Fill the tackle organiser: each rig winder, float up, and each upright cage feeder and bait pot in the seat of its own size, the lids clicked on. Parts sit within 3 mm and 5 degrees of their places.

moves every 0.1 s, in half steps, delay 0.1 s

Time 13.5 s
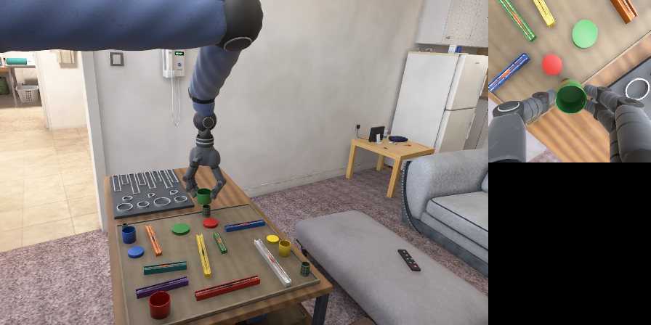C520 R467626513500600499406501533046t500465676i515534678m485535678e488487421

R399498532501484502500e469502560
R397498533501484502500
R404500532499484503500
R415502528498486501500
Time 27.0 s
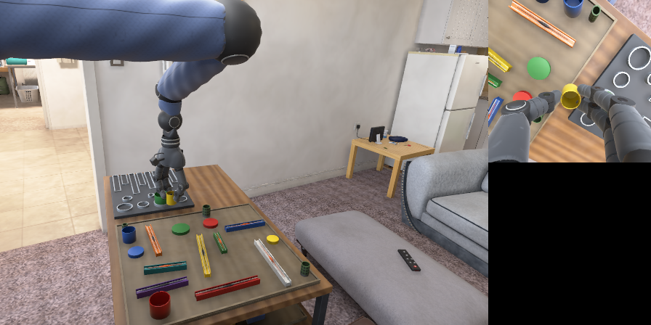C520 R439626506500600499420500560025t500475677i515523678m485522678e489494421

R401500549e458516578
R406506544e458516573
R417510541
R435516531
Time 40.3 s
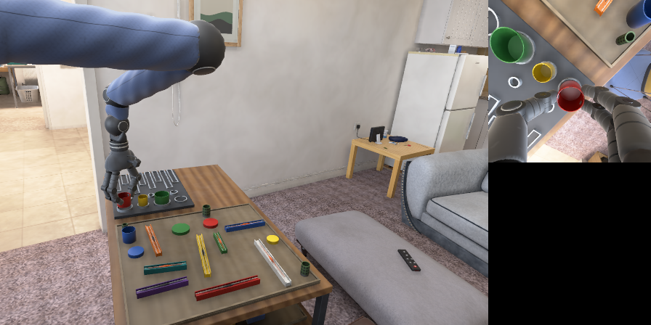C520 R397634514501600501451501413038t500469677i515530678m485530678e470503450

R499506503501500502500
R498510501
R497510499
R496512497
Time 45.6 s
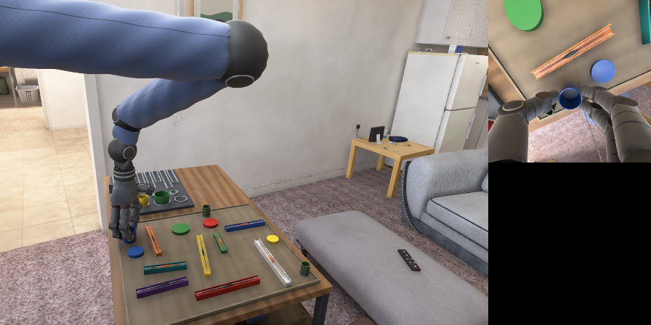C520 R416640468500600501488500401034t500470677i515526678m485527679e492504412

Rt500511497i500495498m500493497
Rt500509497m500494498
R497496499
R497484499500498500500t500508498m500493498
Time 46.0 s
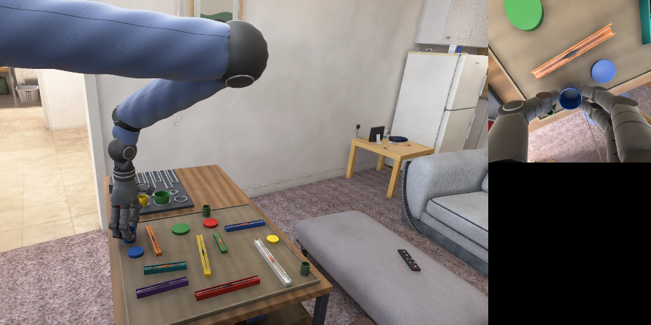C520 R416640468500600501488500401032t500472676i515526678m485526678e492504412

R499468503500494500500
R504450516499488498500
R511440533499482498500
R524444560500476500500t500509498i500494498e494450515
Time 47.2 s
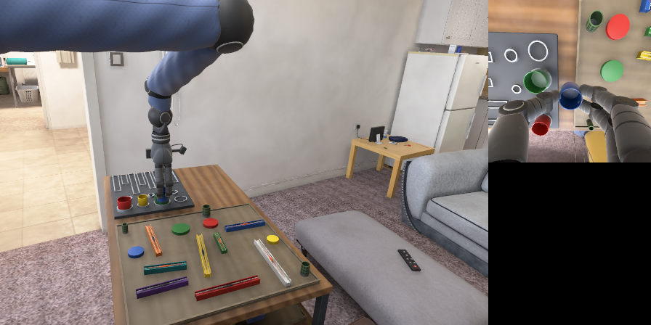C520 R434624510499600499539500408031t500472676i515526678m485526678e485489428

R539512597502470499500e465508560
R535520581502474499500e466514555
R529526566502478499500
R516526542504484498500
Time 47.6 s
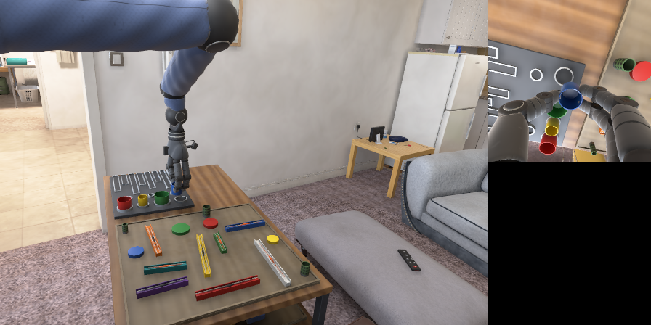C520 R442627530498600498557500418031t500472676i515526678m485526678e477489440

R506530519504490498500
R502520504
R497510499
R497506499
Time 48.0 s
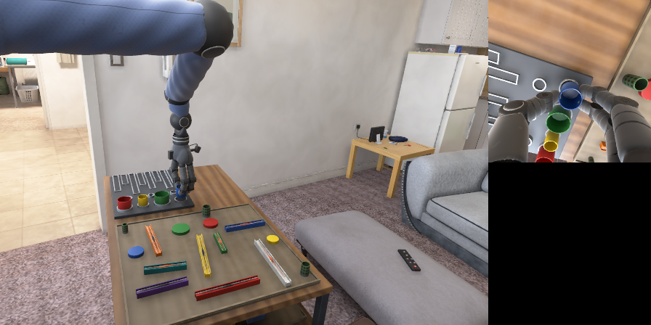C520 R444633534499600499562500421031t500472676i515526678m485526678e475492445

hold
R497500499
hold
R496498497
hold
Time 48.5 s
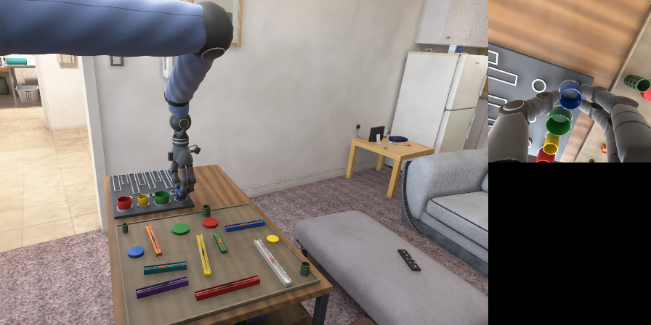C520 R444634534499600500562501421031t500472676i515526678m485526678e474493445

hold
hold
R494500501497500499500
R491504500
R492508502
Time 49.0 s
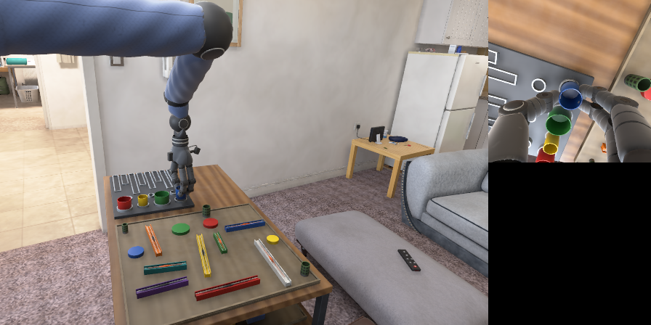C520 R444634534499600499562500421031t500472676i515526678m485526678e474493446

R497510499
R499512498500500500500
R499510498
R497504499
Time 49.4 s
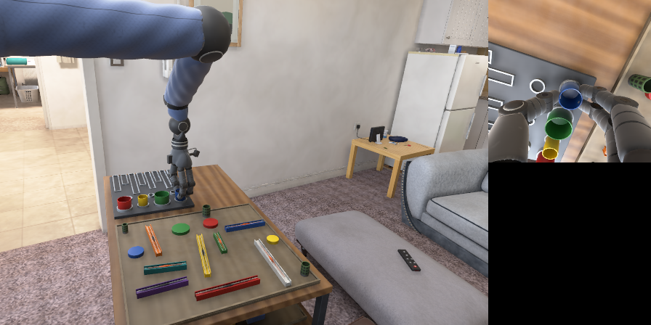C520 R443638534499600499562499421031t500472676i515526678m485526678e473495447

R497500499
hold
R497498499
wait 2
Rt500505499i500496499m500495499
Rt500499500i500499500m500499500
Rt500499500i500502500m500501500
Rt500498500i500503500m500503500
Rt500497500i500504500m500504500
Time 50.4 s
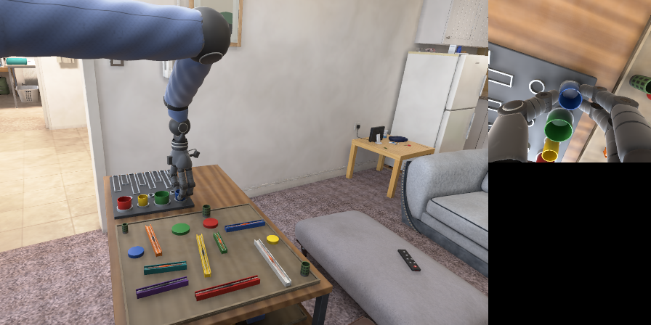C520 R443638534499600499562499421034t500471677i515527678m485527679e473496447

Rt500496500i500504500m500505500
hold
hold
Ri500501500
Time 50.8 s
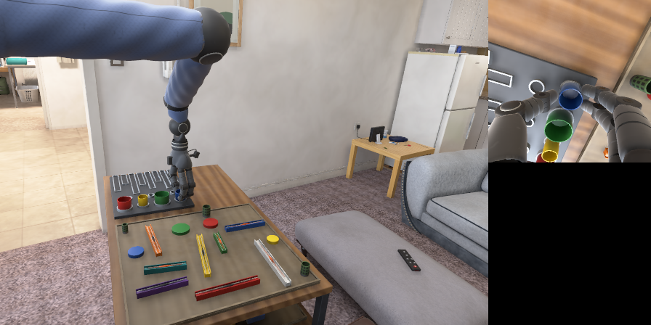C520 R443638534499600499562499421042t500467677i515531678m485532679e473496447

hold
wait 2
R497482499
R501468497
R511456487500502500500
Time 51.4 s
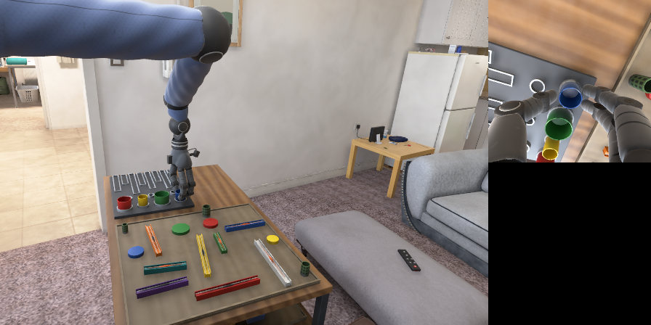C520 R443636534499600499562499421043t500466677i515532678m485533679e473495447

R528456471500506500500t500505500i500496500m500495499
R548468451500508500500i500495500m500494499
R568482433500510500500t500505500
R576492422500512500500t500503499e542490427
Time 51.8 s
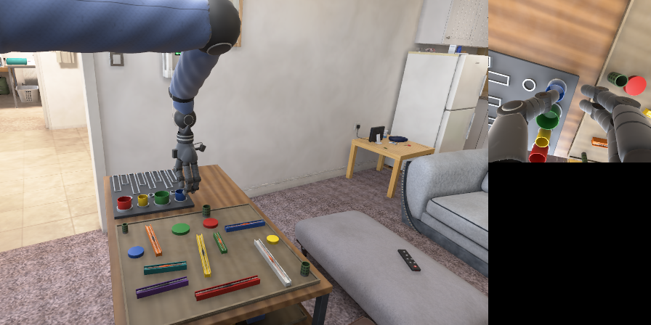C520 R451629527499600499558500419035t500470677i515528678m485528678e479490439

R578494421500512500500t500501500i500499500m500499500e540494423
R575494425500512500500e537498425
R577498424497512499500
R573496426499510498500
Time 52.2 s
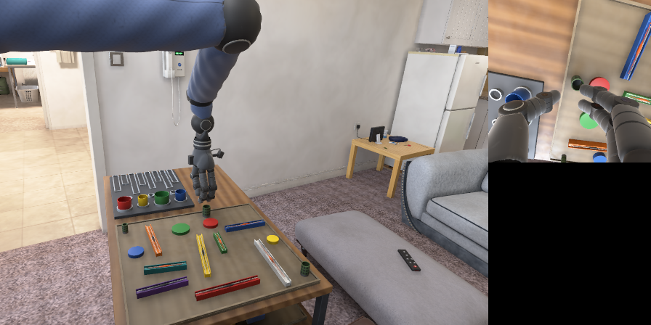C520 R469628511499600499551500414032t500472677i515527678m485527678e488488421

R574500423500510500500
R577496424500512500500
R577496424499512498500
R575496425499512498500e518502429
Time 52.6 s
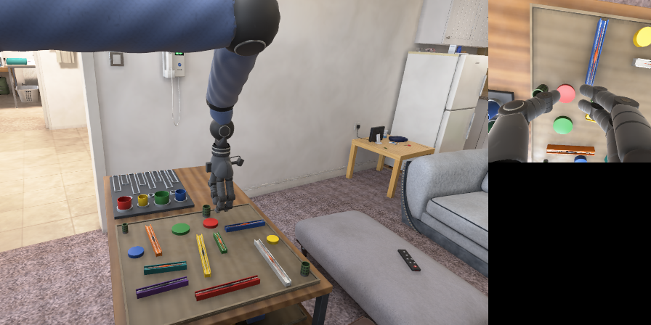C520 R483629497499600499545500411032t500472677i515527678m485527678e495488403

R575496425500512500500e516498430
R576496427500510500500e518516420
R577496424499510498500e515532419
R578500421499512498500e511528424
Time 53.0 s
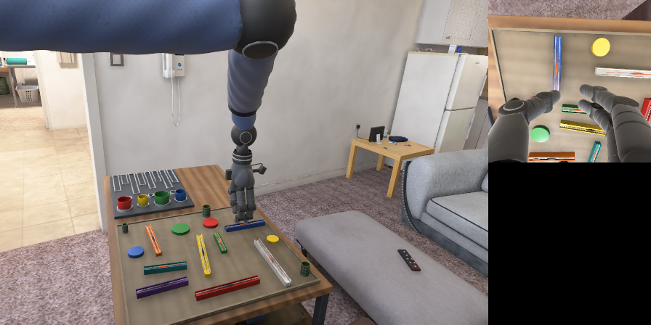C520 R502628479499600500536500407032t500472677i515527678m485527678e499488386

R577496424500512500500e507514430
R575494425500512500500e505504438
R575498425499512498500e504504441
R575498425501512497500e501506447
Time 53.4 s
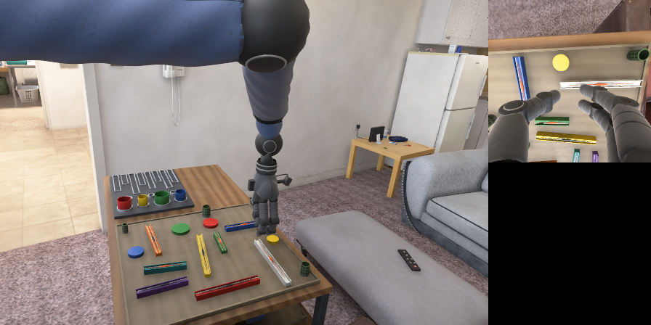C520 R520629463499600500528500404032t500472677i515527678m485527678e501492370

R575500425499510498500e501508452
R575500425499510498500e500508459
R574502428499512498500
R563508436499510498500
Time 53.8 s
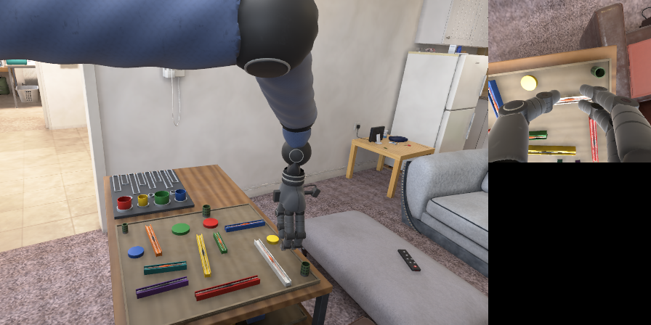C520 R537629447499600500520500402032t500472677i515527678m485527678e502492358

R553510446501508497500e499532469
R536510462
R521512475500504500500
R509508491
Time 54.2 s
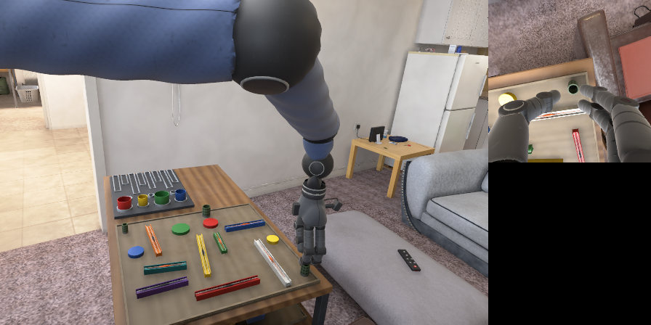C520 R547633437500600501515501401032t500472677i515527678m485527678e501496350

R501506497
R496502500
hold
hold
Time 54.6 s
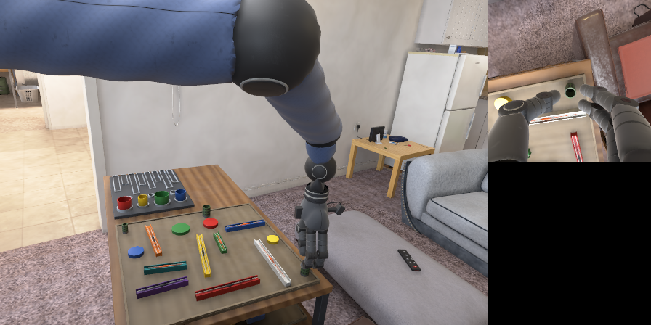C520 R548634436499600500514500401032t500472677i515527678m485527678e501497351

hold
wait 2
R498496501
R498494501
hold
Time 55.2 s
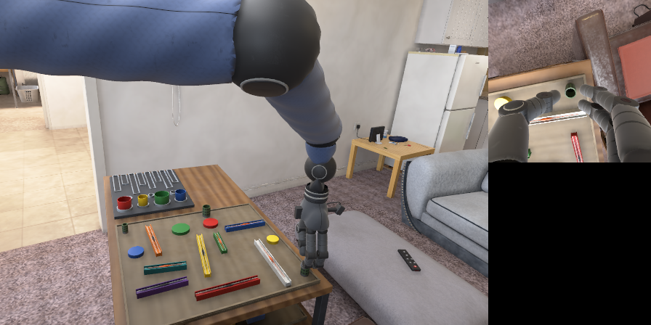C520 R548634436499600500514500401032t500472677i515527678m485527678e501497351

hold
hold
R496504502
R495512503
R495520503
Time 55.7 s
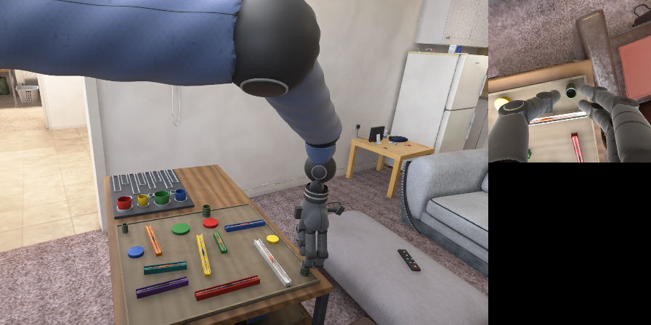C520 R548635437499600500514500401032t500472677i515527678m485527678e501497351

R497522499t500504500i500496500m500497500
R496520497t500505500i500495500m500496500
R497516499t500505500m500496500
R498508501t500505500i500495500m500496500
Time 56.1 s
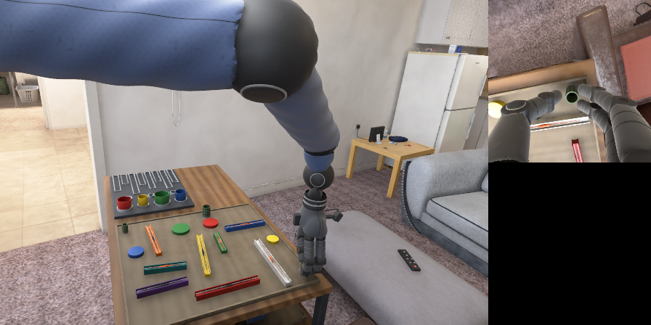C520 R548640437499600500514500401025t500476677i515523678m485524678e501499353

R497502499t500505500i500495500m500496500
Rt500505500i500495500m500496500
Rt500505500i500495500m500496500
Rt500501500i500499500m500496500
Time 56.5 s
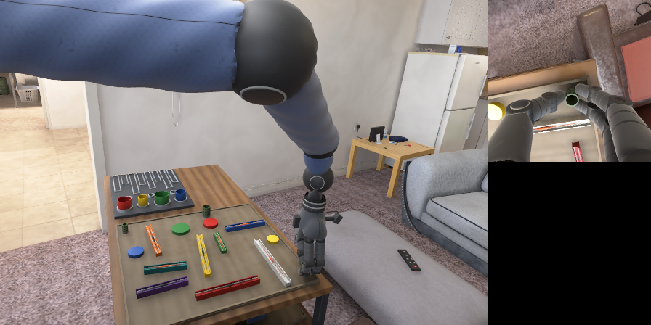C520 R548641437499600500514500401016t500481677i515519678m485520678e501500354

R497498499t500503498i500498499m500499499
Rt500506497i500496498m500497498
Rt500508497i500495498m500496498
R497494499
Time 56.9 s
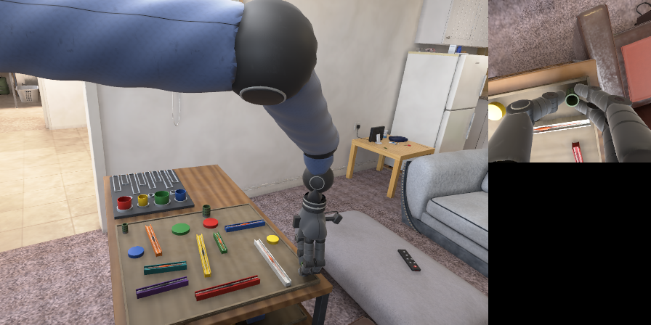C520 R548642437499600500514500401014t500482676i515517678m485519677e501500354

R496482500m500495499
R495466503
R484452513499504498500i500495498m500494498
R470444525499506498500
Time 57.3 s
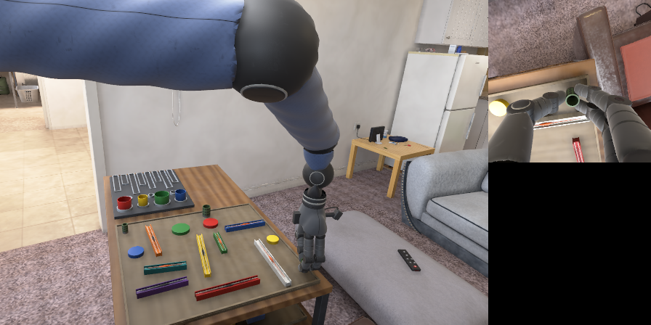C520 R547638437500600500514500401013t500483676i515517678m485519678e501499353

R451446545500508500500t500507497i500494498
R438456561500508500500
R430466572498510501500e504490550
R425476575498510501500e504490557
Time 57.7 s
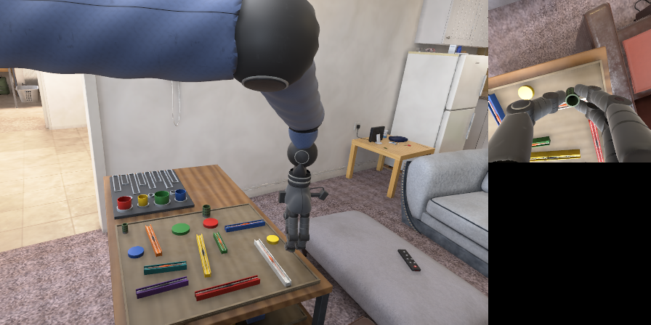C520 R537628448501600501508500400013t500483676i515517678m485519677e501496354

R421482577500510500500e500498559
R422488574500508500500e500504559
R422490574501508502500e499504562
R422492574501510502500e496500568
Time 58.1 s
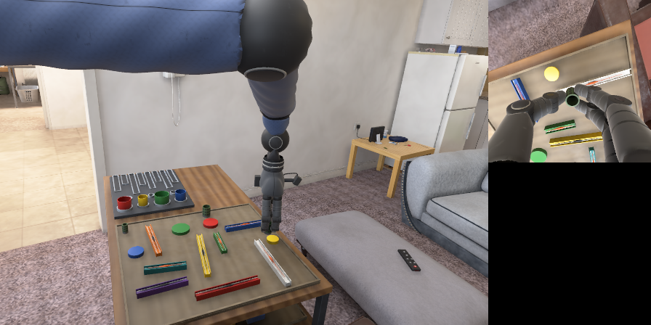C520 R521625464501600500501500400013t500483676i515517678m485519677e502495365

R422496574498510501500
R423496576500510500500
R421496577501510502500
R422496574501510502500
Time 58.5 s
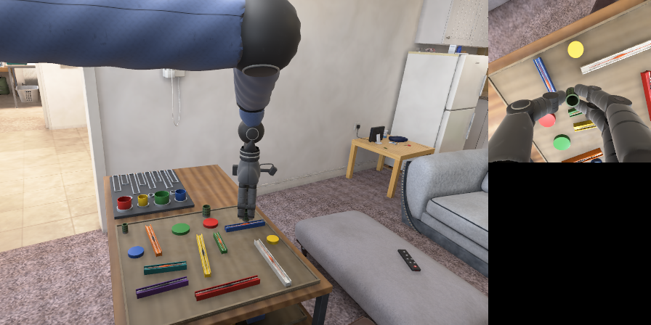C520 R504625480500600500493500400013t500483676i515517678m485519677e501495380

R422496574500508500500
R422496574500508500500e485506581
R421496577500510500500e482506585
R423496576500510500500e479512582
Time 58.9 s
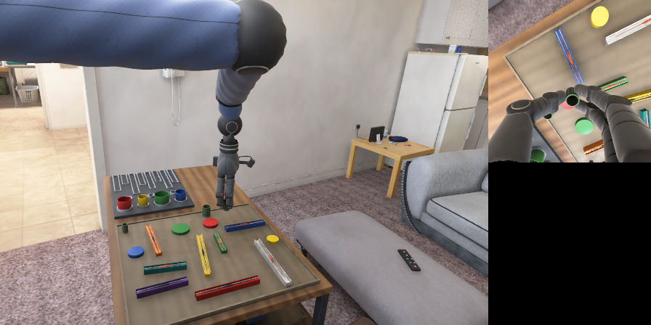C520 R488624496500600499486499401013t500483676i515517678m485519677e498496396

R422498574500510500500e476516581
R422496574502510499500e473508581
R420496575502508499500
R420496575501508502500
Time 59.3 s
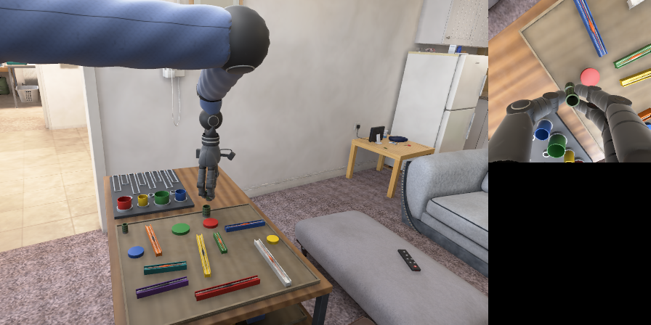C520 R472625513500600500479500402012t500483676i515517678m485519677e492497413

R421498577501510502500
R424496578502510499500
R422496574502510499500
R422498574500510500500
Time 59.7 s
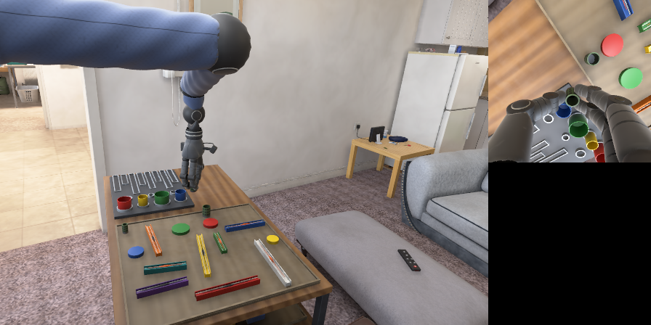C520 R456625529500600500472500404012t500483676i515517678m485519677e484500430

R424504573500508500500e446514582
R424510573500508500500
R437520559502508499500
R451528545502508499500
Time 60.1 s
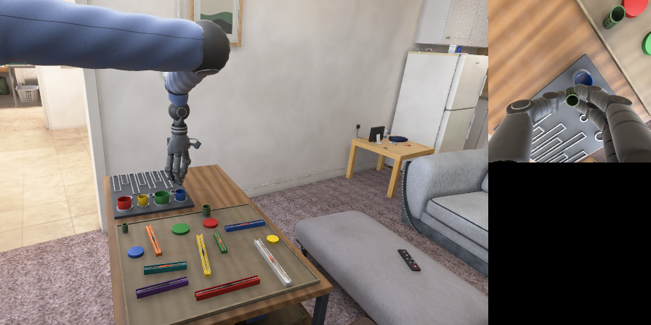C520 R440627545499600499466499406012t500483676i515517678m485519677e473503447

R472532524
R485528510
R495518503
R497510499
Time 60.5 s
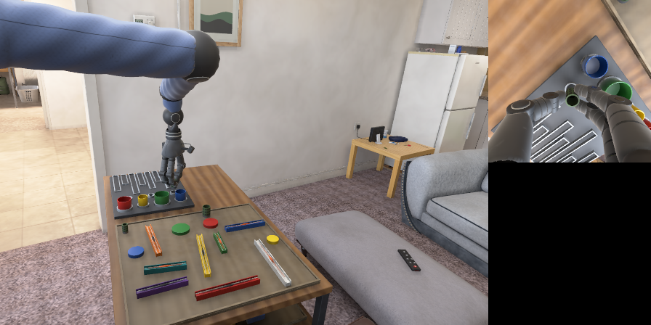C520 R435634550499600500463499407012t500483676i515517678m485519677e467508454

R497504499
R497502499
hold
hold
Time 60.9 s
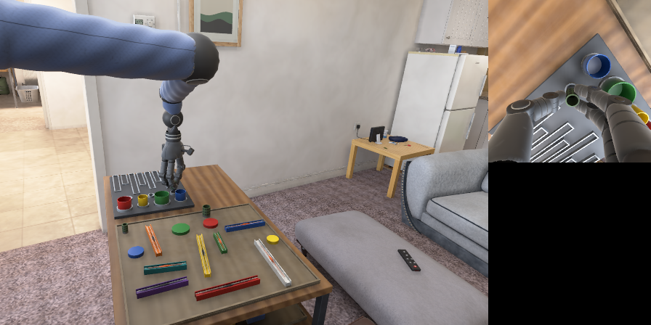C520 R435635550499600500464500407012t500483676i515517678m485519677e466509454

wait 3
R498498496499502498500
hold
R496498497500500500500
R497496499
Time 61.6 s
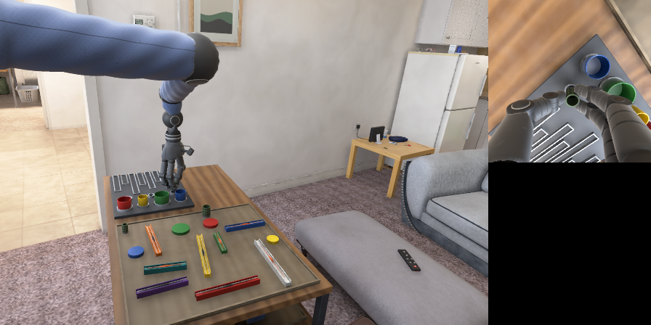C520 R435635549500600500463500407012t500483676i515517678m485519677e466509454

Rt500506498m500493498
hold
R498500501496500502500
R500504500495500503500
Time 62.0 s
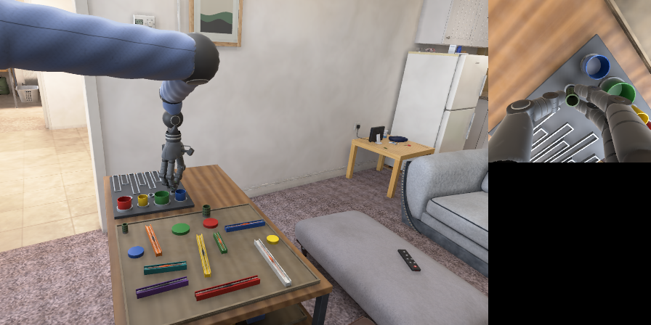C520 R435635549500600500463500407013t500483676i515517678m485519677e467509454

R497508499
R497510499
R497510499
R497512499
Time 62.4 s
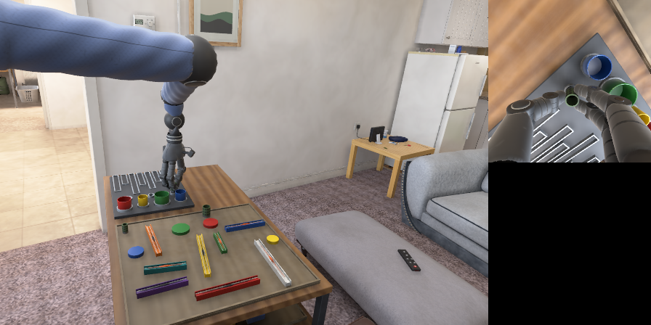C520 R435637550498600497463497407013t500483676i515517677m485519677e465511455

R497508499t500506498i500496499m500495498
R497502499t500504499i500497499
hold
Rm500496499
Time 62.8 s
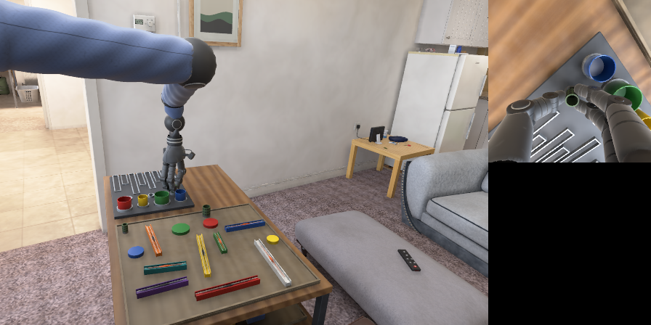C520 R435639550498600497463497407013t500482676i515517678m485519677e465512456

Rt500504499i500497499m500497499
Rt500501500i500499500m500499500
Rt500499500i500501500m500501500
Rt500498500i500502500m500502500
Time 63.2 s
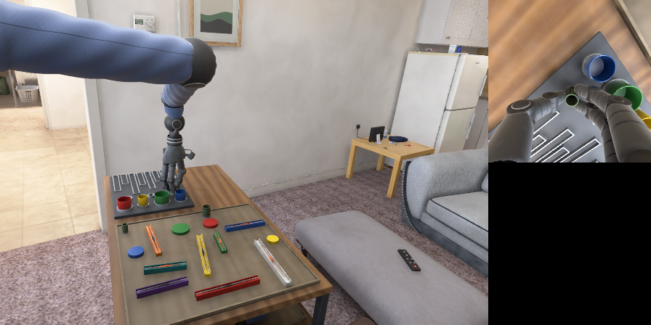C520 R435639550498600497463497407014t500482677i515517678m485519677e465512456

Rt500497500i500504500m500503500
Rt500496500i500505500m500504500
hold
Rt500497500
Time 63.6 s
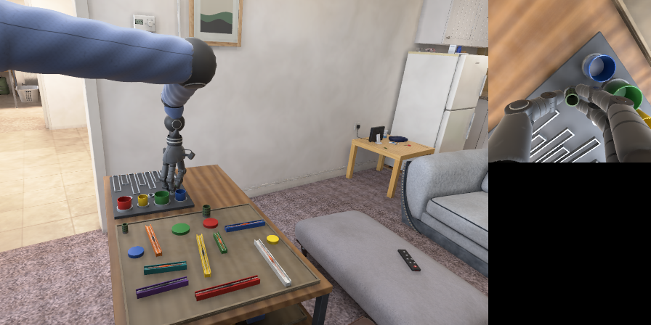C520 R435639550498600497463497407021t500478677i515521678m485522678e465512456

Rm500500501
hold
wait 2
R497486499i500501500m500500499
R498472496
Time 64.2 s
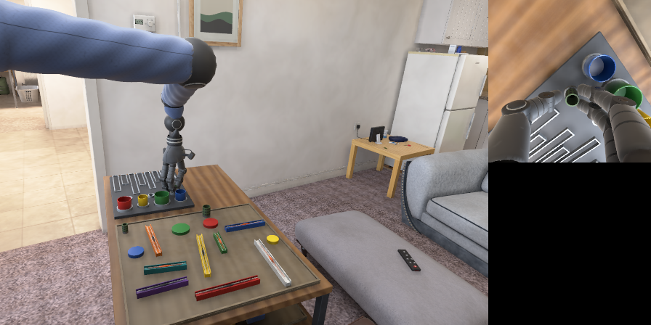C520 R435639550498600497463497407025t500475677i515523678m485523679e465512456

R504456491500504500500
R514448483500508500500t500496499i500503500m500504500e515462490
R534454463499512498500t500494499i500505500m500506500e528460471
R553470442499516498500e543474445
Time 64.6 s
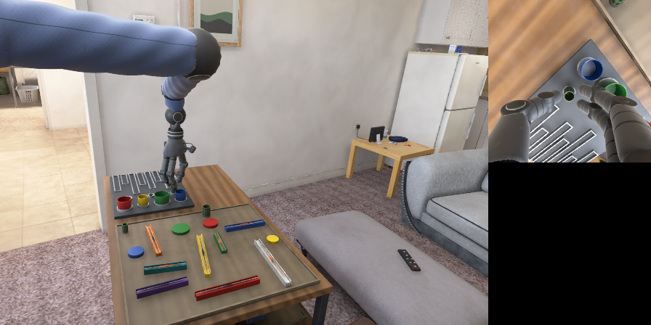C520 R437631547499600498459497409029t500473677i515525678m485525678e468507453

R564486429500520500500t500497500i500503500
R568494424502522499500
R568500424502522499500
R566500425500520500500
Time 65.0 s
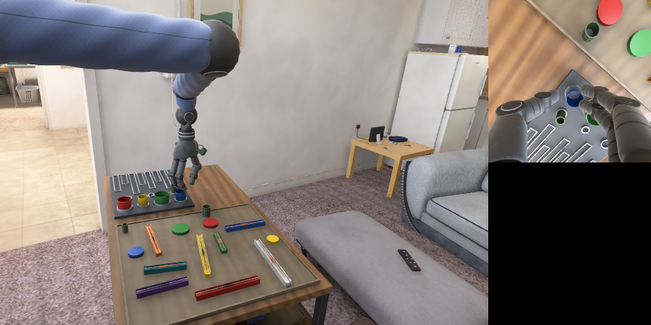C520 R452628532499600499447499416037t500470676i515529678m485529678e479503439

R566500428499520498500
R560502431501520497500e534502433
R553506439502518499500e529502441
R546508450500514500500
